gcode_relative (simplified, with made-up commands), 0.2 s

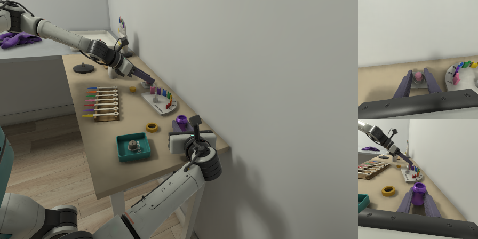R 595 109 21, 19 94 -29, 98 -20 0, 32. L 587 455 35, 81 12 -58, 15 -99 0, 39. Base. Camera 333 -380 437, 38 72 -58, 91 -40 10

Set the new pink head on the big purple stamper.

T1 G91 G1 X0.0 Y0.0 Z0.0 A0.0 B0.0 C0.0 S0.0
T2 G91 G1 X0.0 Y0.0 Z0.0 A0.0 B0.0 C0.0 S21.2
